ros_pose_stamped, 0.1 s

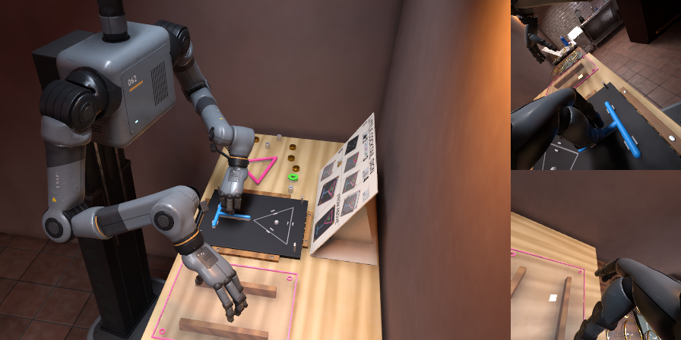R 481 -335 170, 0 1 -100, 97 -26 0, 96, tips 17 -13 122, 29 106 123, 6 107 125, -18 107 121. L 322 61 51, -1 0 -100, -19 98 0, 0, tips 17 -37 123, 24 -53 125, 6 -53 125, -13 -40 66. Base. Camera 798 -937 1006, -29 75 -59, 93 37 1
right_pose: {position: {x: 0.4813, y: -0.3346, z: 0.1701}, orientation: {x: -0.794, y: -0.608, z: -0.004, w: 0.004}}
right_gripper: {position: 0.0960}
right_thumb: {thumb_x: 0.0169, thumb_y: -0.0128, thumb_z: 0.1219}
right_index: {index_x: 0.0291, index_y: 0.1060, index_z: 0.1235}
right_middle: {middle_x: 0.0056, middle_y: 0.1071, middle_z: 0.1246}
right_ring: {ring_x: -0.0180, ring_y: 0.1069, ring_z: 0.1210}
left_pose: {position: {x: 0.3221, y: 0.0608, z: 0.0505}, orientation: {x: 0.097, y: -0.995, z: 0.001, w: 0.005}}
left_gripper: {position: 0.0000}
left_thumb: {thumb_x: 0.0170, thumb_y: -0.0372, thumb_z: 0.1235}
left_index: {index_x: 0.0240, index_y: -0.0526, index_z: 0.1249}
left_middle: {middle_x: 0.0056, middle_y: -0.0535, middle_z: 0.1246}
left_ring: {ring_x: -0.0131, ring_y: -0.0401, ring_z: 0.0664}
base: {forward: 0.0000, left: 0.0000, turn_left: 0.000}

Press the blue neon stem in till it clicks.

right_thumb: {thumb_x: 0.0168, thumb_y: -0.0127, thumb_z: 0.1219}
right_index: {index_x: 0.0291, index_y: 0.1059, index_z: 0.1235}
right_middle: {middle_x: 0.0056, middle_y: 0.1070, middle_z: 0.1246}
right_ring: {ring_x: -0.0180, ring_y: 0.1068, ring_z: 0.1211}
left_pose: {position: {x: 0.3219, y: 0.0607, z: 0.0504}, orientation: {x: 0.097, y: -0.995, z: 0.001, w: 0.005}}
left_thumb: {thumb_x: 0.0170, thumb_y: -0.0412, thumb_z: 0.1235}
left_index: {index_x: 0.0242, index_y: -0.0507, index_z: 0.1245}
left_middle: {middle_x: 0.0056, middle_y: -0.0514, middle_z: 0.1245}
left_ring: {ring_x: -0.0133, ring_y: -0.0402, ring_z: 0.0659}
